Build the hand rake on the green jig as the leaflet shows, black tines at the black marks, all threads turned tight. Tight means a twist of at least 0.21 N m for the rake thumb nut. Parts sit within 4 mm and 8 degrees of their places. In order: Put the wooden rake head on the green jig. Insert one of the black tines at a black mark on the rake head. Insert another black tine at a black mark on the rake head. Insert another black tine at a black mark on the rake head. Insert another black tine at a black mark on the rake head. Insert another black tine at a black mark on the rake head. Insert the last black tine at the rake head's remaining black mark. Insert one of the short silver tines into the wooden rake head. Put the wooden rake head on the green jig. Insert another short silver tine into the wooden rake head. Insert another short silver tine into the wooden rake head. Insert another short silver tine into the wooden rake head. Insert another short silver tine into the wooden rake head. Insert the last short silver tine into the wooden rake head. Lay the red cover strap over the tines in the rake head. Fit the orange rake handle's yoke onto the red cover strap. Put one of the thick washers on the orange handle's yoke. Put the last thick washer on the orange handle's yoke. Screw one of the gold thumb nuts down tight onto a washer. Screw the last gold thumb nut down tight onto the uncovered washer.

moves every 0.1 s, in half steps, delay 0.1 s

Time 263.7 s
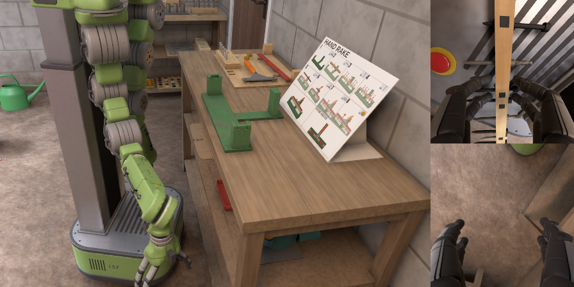C532 R473708403500600500575500566126t518426647i518574647m482574647r482426647e437637471 L424780566488599503415491449034t519525646i518475647m482475647r482525647e427643546

Lt500497499i500506498m500506498r500494498
Lt500486494i500522491m500522491r500478491
Lt500475486i500538477m500537478r500463478
Lt500467480i500546467m500545468r500454467
Li500545468m500544469
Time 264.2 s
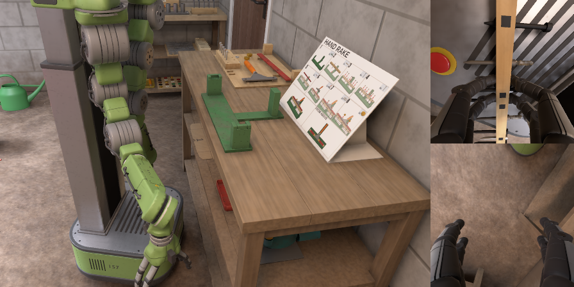C532 R473708403500600500575500566126t518426647i518574647m482574647r482426647e437637471 L424780566488599503415491449016t519516645i518484646m482484646r482516646e427643546

Lr500456469
Lt500469482
hold
hold
hold
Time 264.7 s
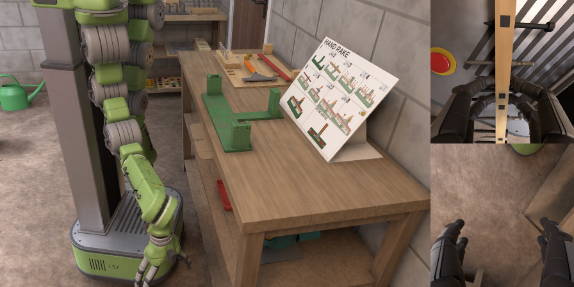C532 R473708403500600500575500566126t518426647i518574647m482574647r482426647e437637471 L424780566488599503414491449015t519515645i518484646m482484645r482515645e427643546

hold
L498498499
hold
hold
hold
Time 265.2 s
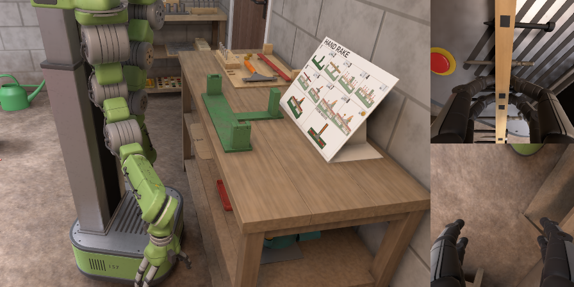C532 R473708403500600500575500566126t518426647i518574647m482574647r482426647e437637471 L424780566488599503414491449015t519515645i518484646m482484645r482515645e427643546

L500488500
L500476503
L503468510
L506466522
L507468527
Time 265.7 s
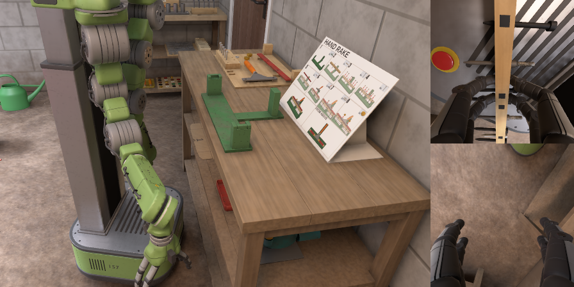C532 R473709403500600500575500566126t518426647i518574647m482574647r482426647e437637471 L424776566488599503414491449014t519515645i518485645m482484645r482515645e426641543

L507472532
L506478526
L504482518
L501490508
hold
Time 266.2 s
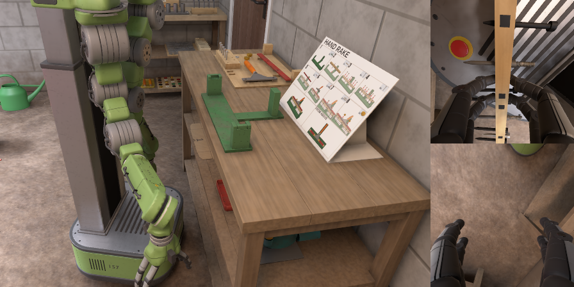C532 R473708404500600500575500566126t518426647i518574647m482574647r482426647e437637471 L426770572488599502415491449014t519515645i518485645m482484645r482515645e425638540

hold
Lt499470483m500545468
hold
L499500502
L500500503502500501500
hold
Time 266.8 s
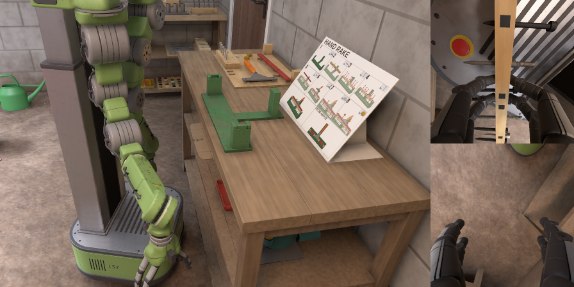C532 R473708403500600500575500566126t518426647i518574647m482574647r482426647e437637471 L426770573488599503414491449014t519515645i518485645m482484645r482515645e425638540

hold
hold
R499496502 L497496500
R499490502e500492500 L497490500e496490499
R500482500e501482498 L500480500e498482499
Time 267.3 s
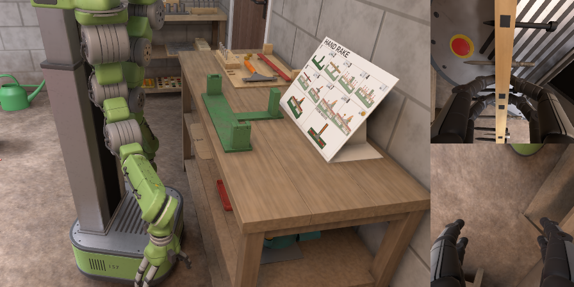C532 R473708404500600500575500566126t518426647i518574647m482574647r482426647e437637471 L426770573488599503415491449014t519515645i518485645m482484645r482515645e426638540

R500472500e501472498 L500472500e501472498
R500466503e500466500 L500464500e501466498
R499456502e500458500 L499456502e501456498
R499450502e500452500 L499448502e501450496
R500442500e500450500 L500442500e500446493
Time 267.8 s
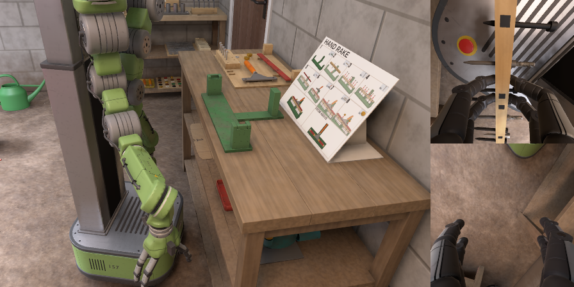C532 R473699403500600500575500566126t518426647i518574647m482574647r482426647e437629471 L426761573488599503415491449014t519515645i518485645m482484645r482515645e426630540

R499442502e500450500 L500442500e500446493
R500446500e500450500 L500446503e501448496
R499450502e500452500 L500448503e500450497
R500452503e500452500 L500450500e500452497
R500452503e500454500 L500452500e501452498
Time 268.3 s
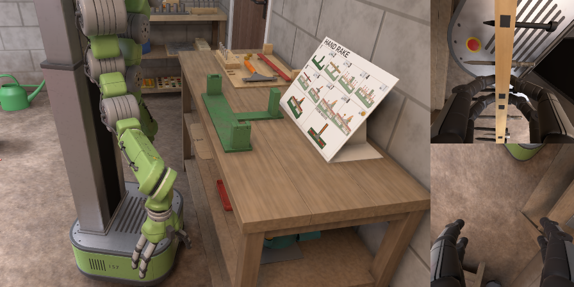C532 R473686403500600500575500566126t518426647i518574647m482574647r482426647e437617471 L426747573488599503415491449014t519515645i518485645m482484645r482515645e426617539

R499452502e501454498 L499452502e501452498
R499452502e501452498 L499450502e501452498
R499452502e501452498 L500450500e500452497
R499454502e500454500 L500454500e501454498
R499454502e500456500 L499454502e501454498
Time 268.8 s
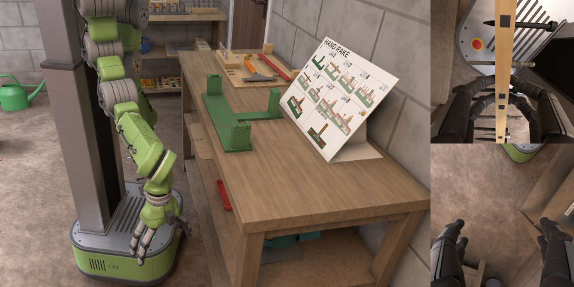C532 R473673403500600500575500566126t518426647i518574647m482574647r482426647e437604471 L426735573488599503415491449014t519515645i518485645m482484645r482515645e425605539

R499452502e500456500 L499452502e501454498
R500452503e501454498 L500450503e500452497
R500456503e501454498 L500454500e501454498
R499456502e501456498 L500456500e501456498
R500454500e501458498 L500454500e501456498
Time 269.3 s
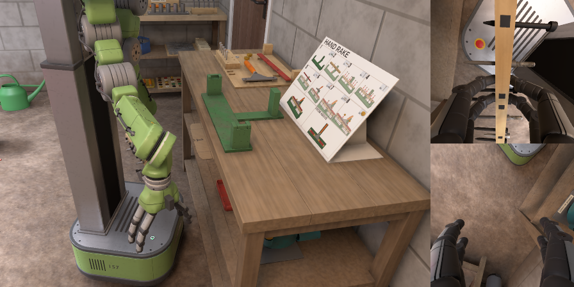C532 R473662404500600500575500566126t518426647i518574647m482574647r482426647e437592471 L426723573488599503415491449014t519515645i518485645m482484645r482515645e425593539

R500454500e501456498 L499454502e501454498
R499454502e500454500 L499452502e501454498
R499452502e500454500 L499452502e500454497
R499454502e500456500 L500452503e501454498
R499454502e500456500 L500454500t499470483i501544469m501545467r501456470e501454498
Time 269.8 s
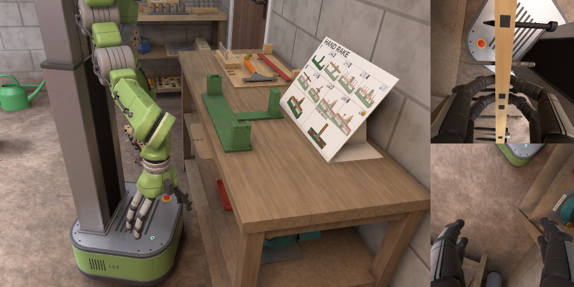C532 R473650403500600500575500566126t518426647i518574647m482574647r482426647e437581471 L426712573488599503415491449014t519515645i518485645m482484645r482515645e425581539

R499454502e500454500 L500454500e501454498
R499454502e501454498 L500454500e501454498
R500460503e501456498 L499458502e500458503
R500466503e501460498 L499466502e503462507
R499476502e501470498 L500474503e502472504
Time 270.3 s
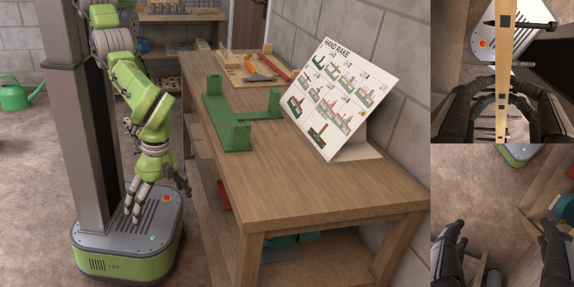C532 R473639404500600500575500566126t518426647i518574647m482574647r482426647e437569471 L426701573488599503415491449015t519515645i518485645m482484645r482515645e426570540

R499484502e501484498 L499484502e502486501
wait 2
Li501544469m501545467r501457470
Li501544469m501545467r501457470
Li501544469m501545467r501456470
Li501544469m501545467r501456470 B499499500
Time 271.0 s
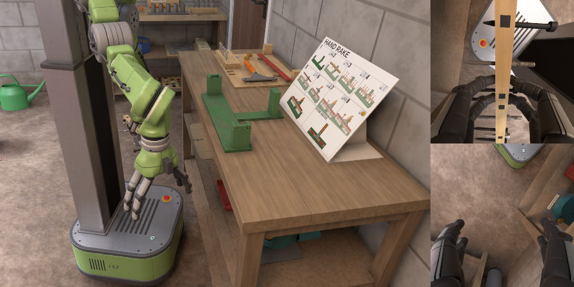C532 R473637404500600500575500566126t518426647i518574647m482574647r482426647e437565471 L426699573488599503415491449014t519515645i518485645m482484645r482515645e426566541

Li501544469m501545467r501457470 B492494500
L500496500i501544469m501545466r501457470 B481485500
Li501544469m501545466r501457470 B468475500
R489498495 Li501544469m501545466r501457470 B459468500
Li501544469m501545466r501457470 B453463500
